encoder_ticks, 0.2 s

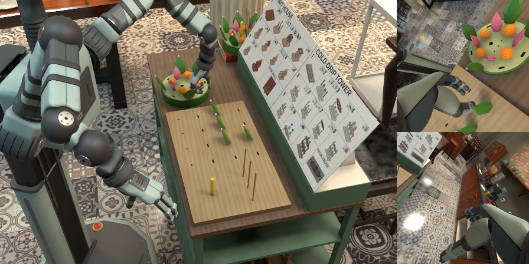R joints 155 -19 -61 119 -61 -15 -7, 443 -330 439, 0 0 -100, 100 0 0, 81, tips 13 -10 103, 18 89 104, 3 90 105, -11 90 102. L joints 130 57 10 93 54 -28 135, 369 483 138, 38 14 -91, 86 30 40, 24, tips 13 -21 104, 20 -57 106, 6 -57 105, -8 -34 55. Torso joints 792. Base. Camera 695 -876 1214, -19 71 -68, 97 24 -2
3812,1837,1350,3398,1354,1883,1968,81,13,-10,103,18,89,104,3,90,105,-11,90,102,3530,2692,2157,3112,2662,1735,3580,24,13,-21,104,20,-57,106,6,-57,105,-8,-34,55,792,0,0,2048

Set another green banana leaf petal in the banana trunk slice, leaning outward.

3812,1836,1350,3398,1354,1883,1968,81,13,-10,103,18,89,104,3,90,105,-11,90,102,3457,2682,2216,3095,2631,1739,3678,24,13,-21,104,20,-57,106,6,-57,105,-8,-34,55,792,0,0,2048
